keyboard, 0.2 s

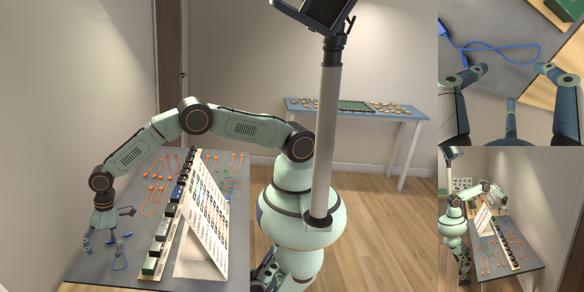R -346 772 859, -1 99 -12, -10 -12 -99, 89, tips 0 -52 147, 45 26 147, -45 26 146. Base. Camera 843, 2 41 91, 100 -4 0

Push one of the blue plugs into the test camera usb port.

> r12 w4 q2 x8 thumb 0 6 0 index -6 -3 0 middle 6 -4 -1
